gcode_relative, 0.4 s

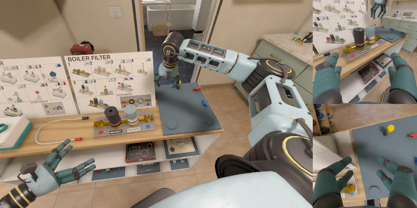R 541 -305 148, 25 -9 -96, -51 -86 -5, 57, tips 18 -37 130, 19 37 131, -19 36 131, -19 -36 131. L 380 146 99, 50 -81 -31, -85 -52 0, 112, tips 19 66 131, 19 -66 131, -19 -66 131, -19 66 131. Base. Head -27 49. Camera 122 -36 546, 59 -30 -75, -45 -89 0

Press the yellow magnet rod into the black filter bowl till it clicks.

T1 G91 G1 X37.9 Y-83.1 Z-14.2 A-4.1 B-4.7 C4.8 S57.9
